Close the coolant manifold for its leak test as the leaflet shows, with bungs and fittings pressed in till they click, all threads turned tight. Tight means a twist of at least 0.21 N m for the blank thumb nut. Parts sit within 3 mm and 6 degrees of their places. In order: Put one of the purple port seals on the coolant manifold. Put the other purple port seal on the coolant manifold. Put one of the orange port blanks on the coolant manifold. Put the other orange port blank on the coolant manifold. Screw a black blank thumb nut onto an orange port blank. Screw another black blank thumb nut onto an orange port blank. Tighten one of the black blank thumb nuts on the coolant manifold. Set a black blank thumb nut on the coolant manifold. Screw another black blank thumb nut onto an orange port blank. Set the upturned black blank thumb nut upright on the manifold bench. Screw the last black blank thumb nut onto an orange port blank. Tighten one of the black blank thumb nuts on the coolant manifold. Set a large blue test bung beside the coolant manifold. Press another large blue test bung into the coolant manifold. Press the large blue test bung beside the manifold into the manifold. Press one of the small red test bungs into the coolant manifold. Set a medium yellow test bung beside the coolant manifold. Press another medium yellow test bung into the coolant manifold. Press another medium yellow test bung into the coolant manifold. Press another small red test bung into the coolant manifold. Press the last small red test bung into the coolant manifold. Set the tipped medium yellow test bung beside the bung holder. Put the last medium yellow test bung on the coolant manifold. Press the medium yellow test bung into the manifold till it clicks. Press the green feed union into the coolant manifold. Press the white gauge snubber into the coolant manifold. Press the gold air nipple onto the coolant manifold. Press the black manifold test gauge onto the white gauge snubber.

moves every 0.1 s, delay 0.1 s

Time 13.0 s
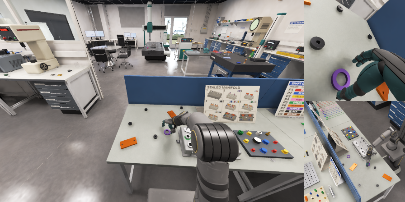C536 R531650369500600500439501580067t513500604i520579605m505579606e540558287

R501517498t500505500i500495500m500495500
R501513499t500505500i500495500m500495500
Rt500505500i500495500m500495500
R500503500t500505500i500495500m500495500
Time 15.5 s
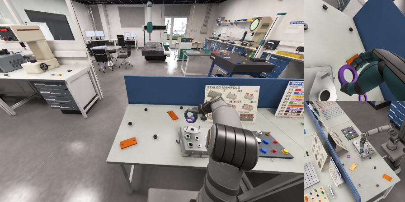C536 R568624368500600500439500580041t512511605i520565605m505565605e549556283

R507525489t501505500i500497500m500498500
R503515496
Rt500504500
R500502500t500503500m500499500
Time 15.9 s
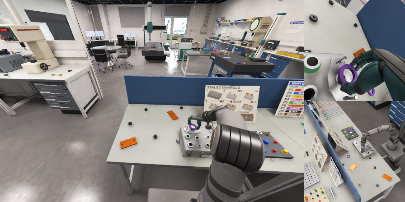C536 R572632362500600500439500579040t513512605i521565606m505565605e551556282

Rt500502500i499498500
hold
hold
hold
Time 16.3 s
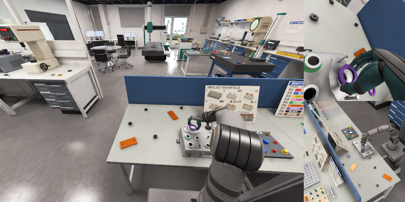C536 R572633362500600500439500579041t513511605i520565606m505565605e551556282

R502504500499500501500t500502500
R503509499499500502500
R503511499i500499500m501500500
R502511500499500502500
R501509500
